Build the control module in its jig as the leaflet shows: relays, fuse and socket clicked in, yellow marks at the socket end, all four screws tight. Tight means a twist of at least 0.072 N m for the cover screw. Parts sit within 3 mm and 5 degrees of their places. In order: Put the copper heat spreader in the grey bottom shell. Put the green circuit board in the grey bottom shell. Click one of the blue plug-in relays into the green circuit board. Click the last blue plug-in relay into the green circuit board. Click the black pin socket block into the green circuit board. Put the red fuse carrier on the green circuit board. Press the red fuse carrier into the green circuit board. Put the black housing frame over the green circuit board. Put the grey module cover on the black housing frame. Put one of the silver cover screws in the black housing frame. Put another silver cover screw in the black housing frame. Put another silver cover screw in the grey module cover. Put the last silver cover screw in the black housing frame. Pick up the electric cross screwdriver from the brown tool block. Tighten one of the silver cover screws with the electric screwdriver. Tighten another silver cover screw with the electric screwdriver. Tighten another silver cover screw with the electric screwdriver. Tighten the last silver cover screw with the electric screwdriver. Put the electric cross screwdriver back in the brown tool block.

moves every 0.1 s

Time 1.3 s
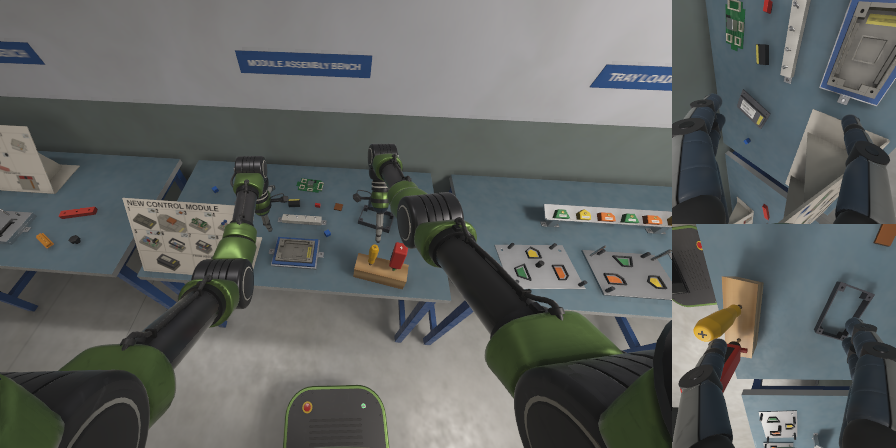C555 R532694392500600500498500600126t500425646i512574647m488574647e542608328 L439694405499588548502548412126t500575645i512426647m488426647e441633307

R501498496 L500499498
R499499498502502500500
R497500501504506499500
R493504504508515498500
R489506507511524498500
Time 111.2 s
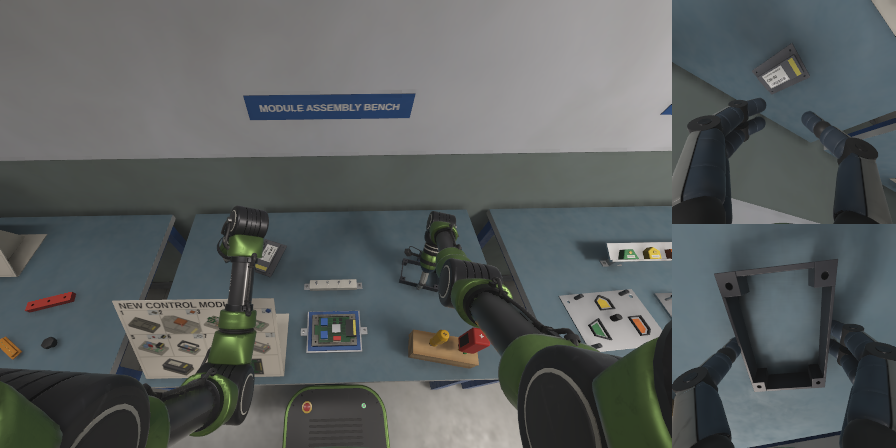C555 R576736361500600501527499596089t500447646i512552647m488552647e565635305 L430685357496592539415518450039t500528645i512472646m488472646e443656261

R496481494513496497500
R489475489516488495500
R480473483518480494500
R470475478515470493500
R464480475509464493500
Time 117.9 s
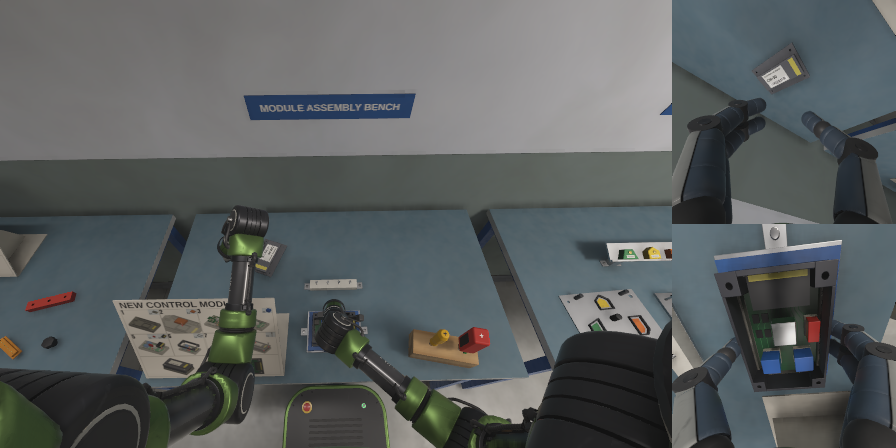C555 R496729312500600500501500400089t500447646i512552647m488552647e561657239 L430685358496592539415518450039t500528645i512472646m488472646e443656262

hold
Rt500514500i500488500m500488500
Rt500505500i500496500m500496500
Rt500499500i500501500m500501500
Rt500498500i500502500m500502500
Rt500497500i500503500m500503500
Rt500496500i500504500m500504500
Ri500504500
hold
R500499499
R500493499m500501500
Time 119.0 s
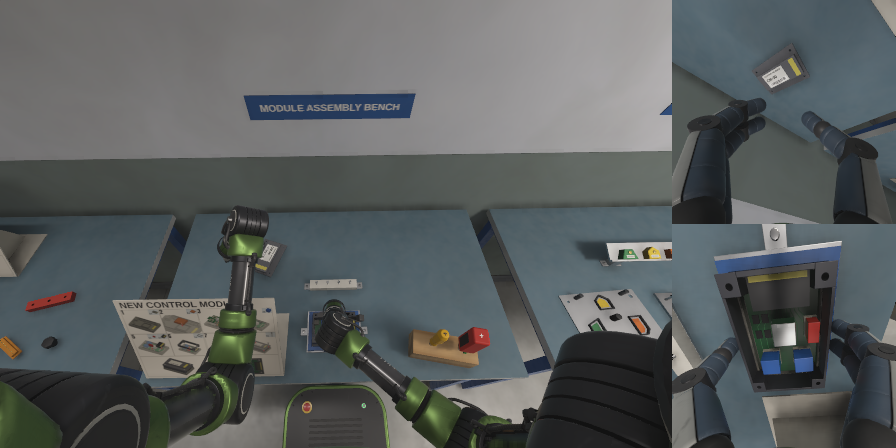C555 R496729312500600500501500400100t500441645i512558647m488558647e561657239 L430685358496592539415518450039t500528645i512472646m488472646e443656262

R500486499
R500481499
R500480499
R500485499
hold
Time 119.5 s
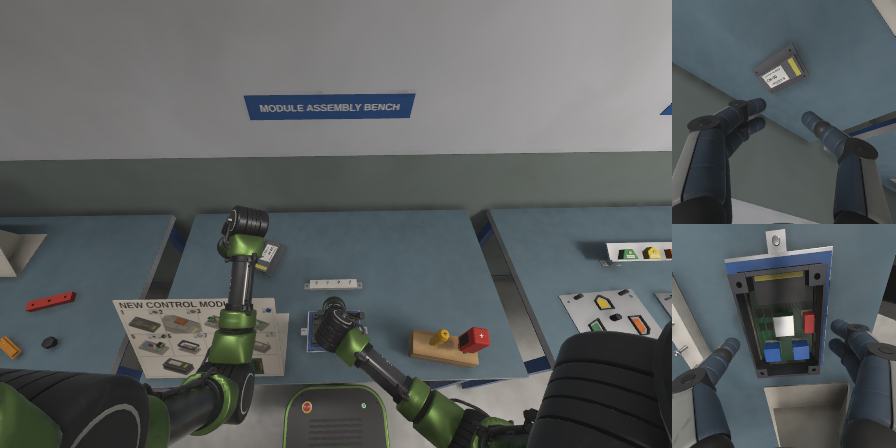C555 R496723312500600500501500400100t500441645i512558646m488558647e562657239 L430685358496592539415518450039t500528645i512472646m488472646e443656262

hold
R500499499
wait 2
R511495504500503500500t500508500i500492500m500493500 L501509505498504501500t500508500i500492500m500492500
R523491511500508500500t500512500i500488500m500488500 L501521512496509503500t500513500i500487500m500487500
R540490520500518500500t500512500i500488500m500488500 L502535520491518506500
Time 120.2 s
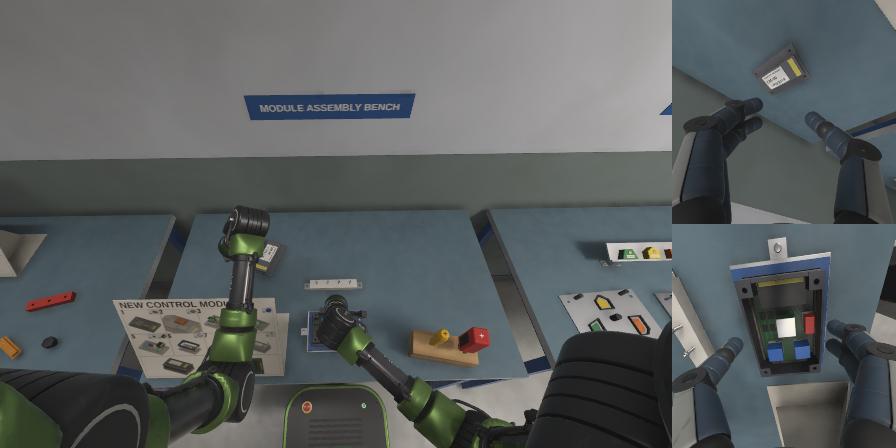C555 R499721313500600500499500400088t500447645i512552646m488552647e562657238 L430688359497593538413516452052t500535645i512466646m488466646e443656264

R551492526500528500500t500501500i500499500m500499500 L502544526488525508500
R558495529500536500500t500512500i500491500m500491500 L502548529485531508500
R559496530500541500500t500504500i500496500m500496500 L502548529484534507500
R556497529500543499500t500504500i500495500m500495500 L502547528484535506500
R553497527500544499500 L502547527485536505500
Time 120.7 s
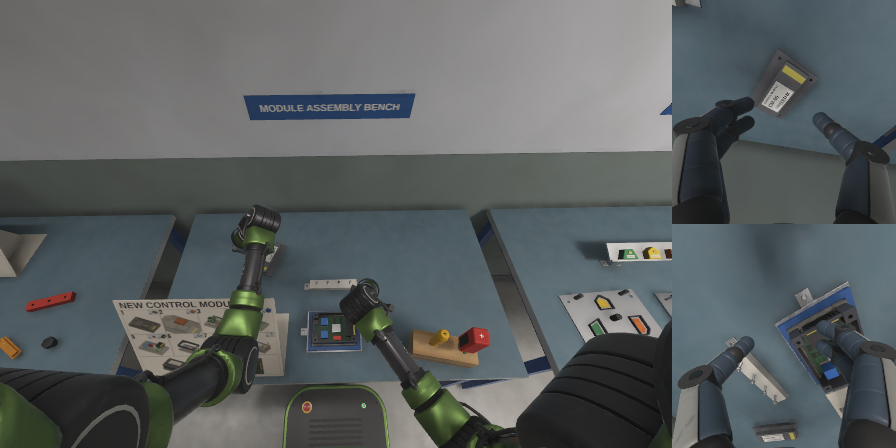C555 R521719325499600499453499412069t500457646i512543647m488543647e559657236 L431707370499598519400500490065t500541645i512460646m488459646e444652275

R550498525501544499500 L502550527486535503500
R548498524501544499500 L501551527487532502500
R546498523500544498500 L501546522490524500500
R545497523500544499500 L501536515494515500500
R545497522500544499500 L501522507497508500500
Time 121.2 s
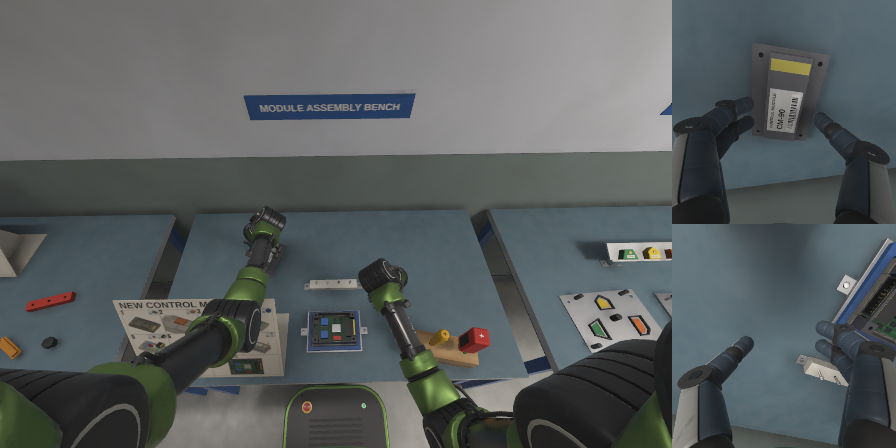C555 R540718335499600500410499456069t500457646i512542647m488543647e553658245 L431727380500600501405500530065t500541645i512460646m488459646e444645291

R544497522500544499500
R544497521500544499500
R543497521500544499500 L500500499
R544497521502544499500
R544498522504543499500
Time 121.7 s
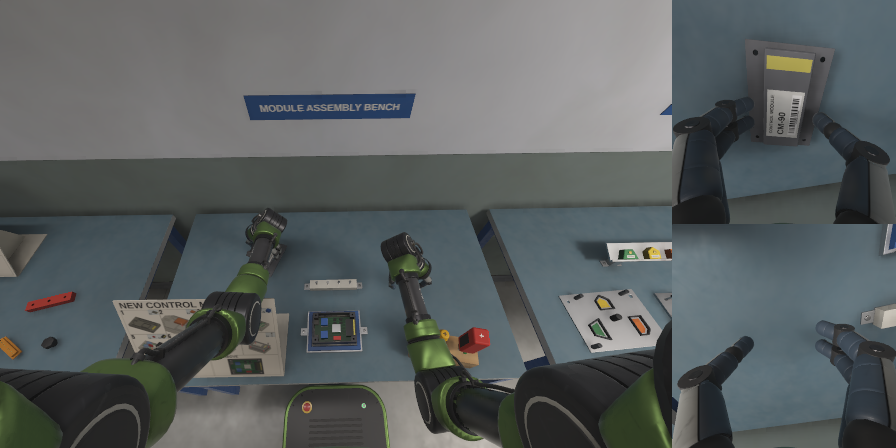C555 R558718344499600501402499518069t500457646i512542647m488543647e551657261 L431730381500600500406500533065t500541645i512460646m488459646e444643294

R544498522507543500500
R544497522509542500500
R546497522509542501500
R548497522509542501500
R552497525507543502500
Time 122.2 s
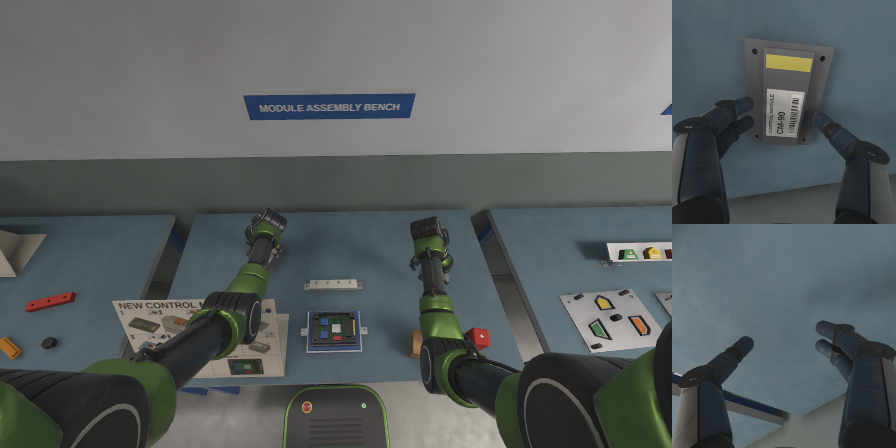C555 R577717354502599512430493571069t500457646i512542647m488543647e555654273 L431730381500600500406500533065t500541645i512460646m488459646e444644293

R555497527504542503500
R558497530499541504500
R558497531494537505500
R550496527491528505500
R539496521489518505500
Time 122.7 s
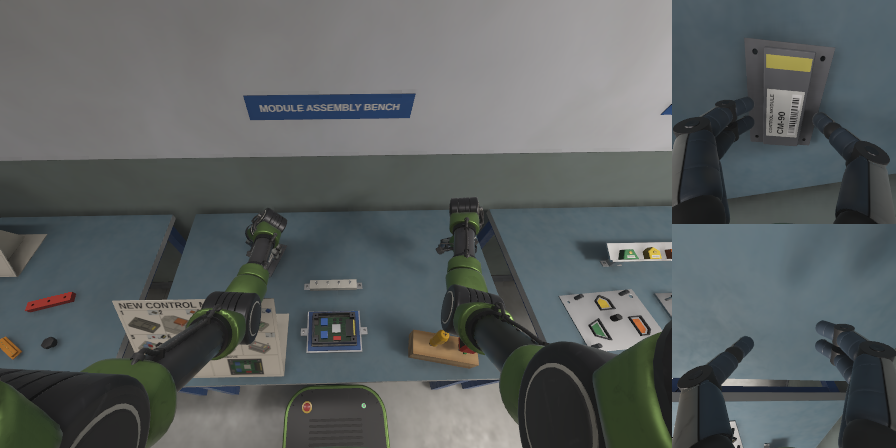C555 R600717366503600508478492597069t500457646i512542647m488543647e569640297 L431730381500600500406500533065t500541645i512460646m488459646e444643293

R525496511491509504500
R513496504494504502500
hold
hold
R499498498500500500500
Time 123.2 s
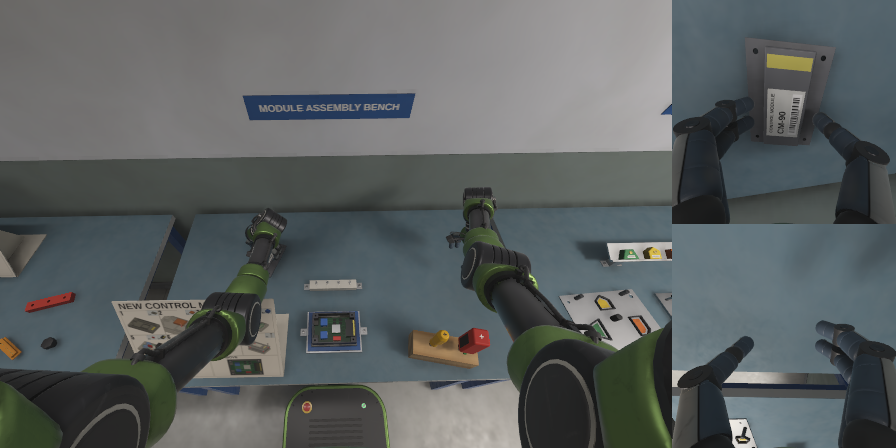C555 R607716369500600500486500599069t500457646i512542647m488543647e576627311 L431730380500600500406500533065t500541645i512460646m488459646e444644293

hold
hold
R499499498
L500500499
L499505498
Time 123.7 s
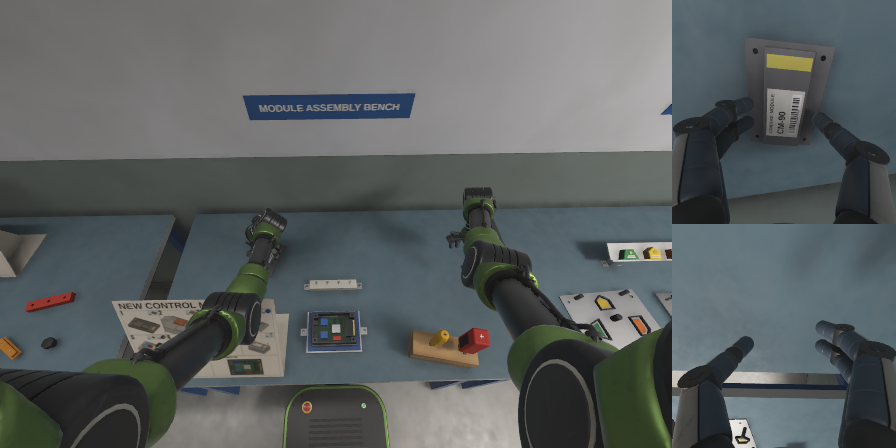C555 R607716369500600500486500599069t500457646i512542647m488543647e576627311 L431730380500600500406500533065t500541645i512460646m488459646e444644293

L499511497500500499500
L499515497
L499514498
L499509499
L499505498
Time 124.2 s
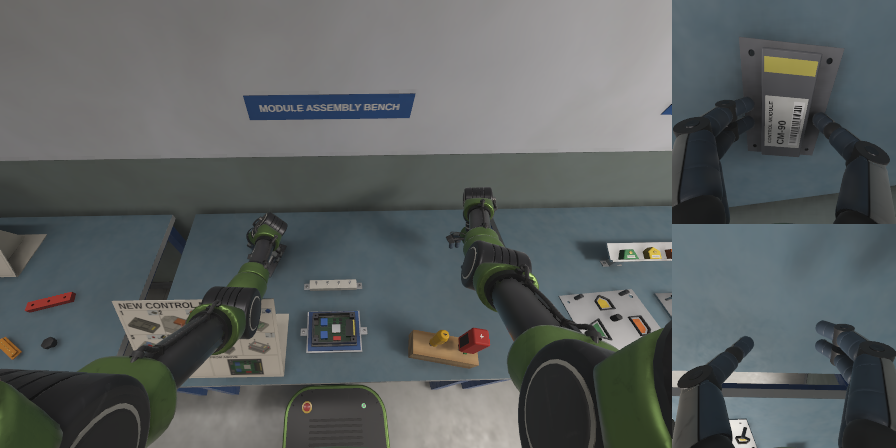C555 R607716369500600500486500599069t500457646i512542647m488543647e577627311 L431735380501600500406501533065t500541645i512460646m488459646e444642296

hold
hold
hold
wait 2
L499498498
hold
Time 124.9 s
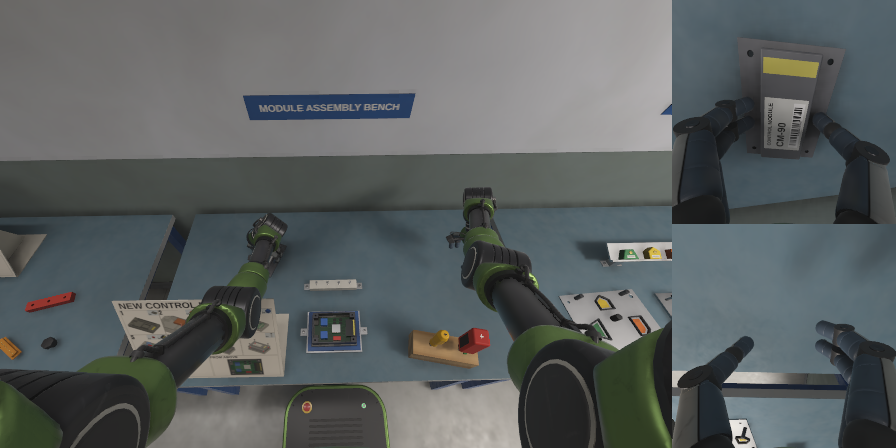C555 R607716369500600500486500599069t500457646i512542647m488543647e576627311 L431735380501600500406500533065t500541645i512460646m488459646e444642296

hold
hold
Lt500496500i500504500m500504500
Lt500495500i500505500m500505500
L500499499t500495500i500505500m500505500
Lt500495500i500505500m500505500
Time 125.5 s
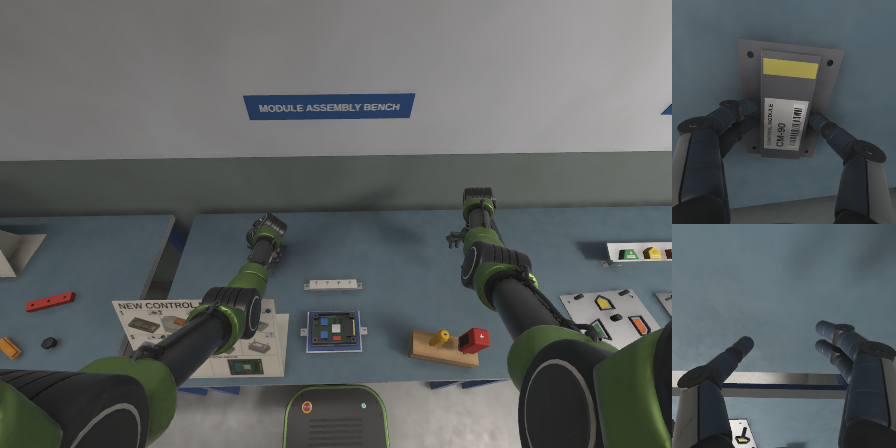C555 R607716369500600500486500599069t500457646i512542647m488543647e576627311 L431735380501600500406501533056t500537645i512464646m488464646e444642295

Lt500495500i500505500m500505500
Lt500495500i500505500m500505500
Lt500499500i500500501m500500501
Lt500494499i500504500m500504500
Lt500487497i500509498m500509498
Lt500483496i500514497m500513497
hold
Lt500483496i500514497m500514497
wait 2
L499490498
